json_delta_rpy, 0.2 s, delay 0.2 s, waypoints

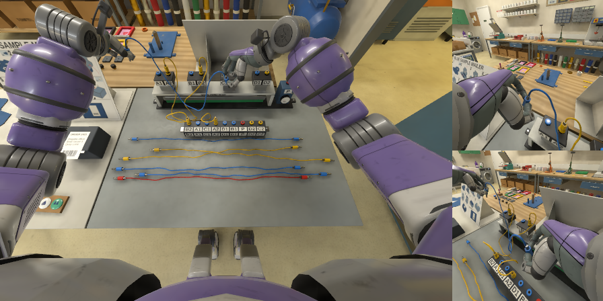R 547 0 209, -28 46 -84, 91 42 -7, 2, tips 17 35 106, 18 59 108, 6 45 63, -10 43 56. L 640 324 253, 47 -31 -83, -67 -73 -10, 3, tips 18 -34 107, 18 -58 108, 7 -45 63, -11 -44 56. Base. Head 0 63. Camera 119 0 559, 45 0 -89, 0 -100 0

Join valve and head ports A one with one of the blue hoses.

{"right": {"position": {"x": -3.6, "y": 56.1, "z": -28.2}, "rotation": {"roll": 5.5, "pitch": 0.8, "yaw": 1.6}, "grip": 0.00, "thumb": {"thumb_x": 0.7, "thumb_y": 6.0, "thumb_z": -3.0}, "index": {"index_x": 0.9, "index_y": -5.2, "index_z": -3.0}, "middle": {"middle_x": 0.0, "middle_y": 0.2, "middle_z": -0.2}, "ring": {"ring_x": 0.0, "ring_y": -0.6, "ring_z": 0.3}}, "left": {"position": {"x": 14.0, "y": 3.0, "z": -10.3}, "rotation": {"roll": -4.7, "pitch": -2.4, "yaw": 2.9}, "grip": 0.01, "thumb": {"thumb_x": 0.7, "thumb_y": -6.6, "thumb_z": -3.2}, "index": {"index_x": 1.0, "index_y": 6.4, "index_z": -3.1}, "middle": {"middle_x": 0.0, "middle_y": 0.6, "middle_z": 0.2}, "ring": {"ring_x": 0.0, "ring_y": 1.4, "ring_z": 0.7}}, "base": {"forward": -0.3, "left": -0.2, "turn_left": 0.0}, "head": {"pan": 0.1, "tilt": -0.2}}
